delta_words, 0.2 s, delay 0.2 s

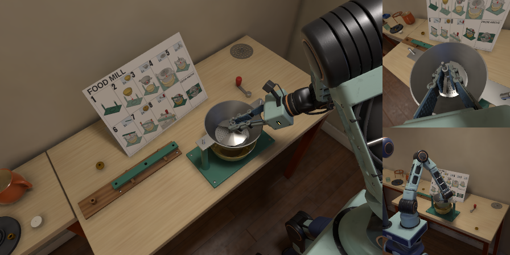R 90 687 481, -75 64 15, 20 -1 98, 15. Base. Camera 850, -7 82 57, 100 8 0

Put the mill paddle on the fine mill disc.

R right 1 down 1 near 1 open 35 B500500500
